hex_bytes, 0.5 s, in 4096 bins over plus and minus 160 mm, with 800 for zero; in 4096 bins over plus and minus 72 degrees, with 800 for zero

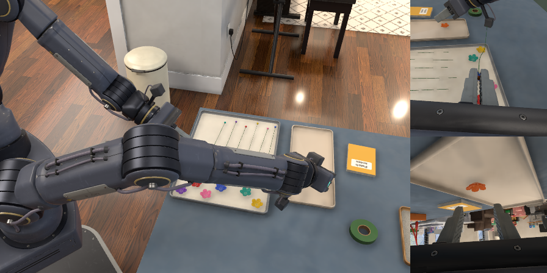R 290 756 674, 53 60 59, -74 0 67, 42. L -33 686 686, 81 45 -39, -43 0 -90, 3. Camera 806, 0 69 73, 100 0 0

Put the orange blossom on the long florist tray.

91B80F8C47BA7FB7C49D5800800800800800800FFF
